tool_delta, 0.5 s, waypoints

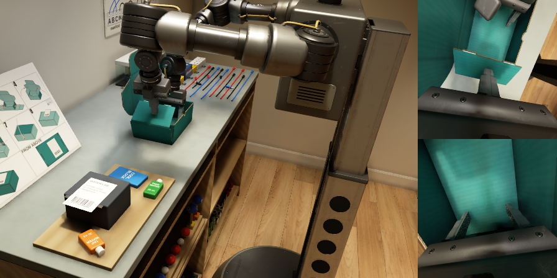R -102 647 1334, -4 99 -13, -96 0 28, 80. L -137 540 1177, 7 96 26, 97 -1 -23, 0. Base. Camera 663, 4 47 88, 100 -8 0

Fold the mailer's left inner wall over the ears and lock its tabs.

R498500514501501500501 L545492543501476506501 B500500500
